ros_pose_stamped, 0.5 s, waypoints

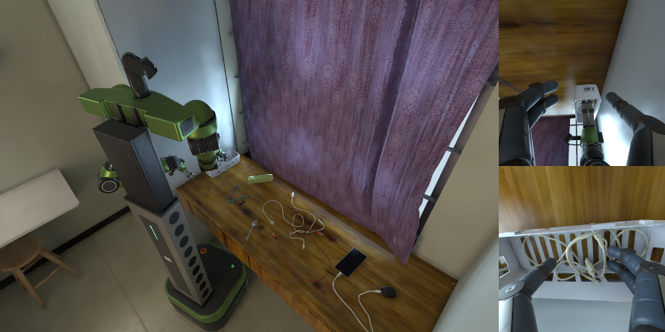R 554 162 47, 11 -3 -99, -95 28 -12, 75, tips 0 -47 145, 12 45 147, -12 45 146. L 304 212 141, 46 -8 -89, 37 92 10, 70, tips 0 44 144, 12 -43 145, -12 -43 145. Base. Camera -585 -914 1279, 63 45 -64, 52 -85 -9
right_pose: {position: {x: 0.5542, y: 0.1620, z: 0.0474}, orientation: {x: -0.597, y: 0.800, z: -0.047, w: 0.035}}
right_gripper: {position: 0.0750}
right_thumb: {thumb_x: 0.0000, thumb_y: -0.0466, thumb_z: 0.1453}
right_index: {index_x: 0.0115, index_y: 0.0454, index_z: 0.1467}
right_middle: {middle_x: -0.0115, middle_y: 0.0455, middle_z: 0.1463}
left_pose: {position: {x: 0.3041, y: 0.2123, z: 0.1407}, orientation: {x: 0.195, y: 0.951, z: 0.006, w: 0.239}}
left_gripper: {position: 0.0696}
left_thumb: {thumb_x: 0.0000, thumb_y: 0.0442, thumb_z: 0.1438}
left_index: {index_x: 0.0115, index_y: -0.0426, index_z: 0.1453}
left_middle: {middle_x: -0.0115, middle_y: -0.0425, middle_z: 0.1454}
base: {forward: 0.0000, left: 0.0000, turn_left: 0.000}

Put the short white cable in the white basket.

right_pose: {position: {x: 0.5432, y: 0.1489, z: 0.1022}, orientation: {x: -0.562, y: 0.826, z: -0.035, w: 0.038}}
right_gripper: {position: 0.0746}
right_thumb: {thumb_x: 0.0000, thumb_y: -0.0465, thumb_z: 0.1451}
right_index: {index_x: 0.0115, index_y: 0.0456, index_z: 0.1467}
right_middle: {middle_x: -0.0115, middle_y: 0.0451, middle_z: 0.1463}
left_gripper: {position: 0.0699}
left_thumb: {thumb_x: 0.0000, thumb_y: 0.0435, thumb_z: 0.1434}
left_index: {index_x: 0.0115, index_y: -0.0425, index_z: 0.1453}
left_middle: {middle_x: -0.0115, middle_y: -0.0418, middle_z: 0.1454}
base: {forward: -0.0001, left: 0.0001, turn_left: 0.000}
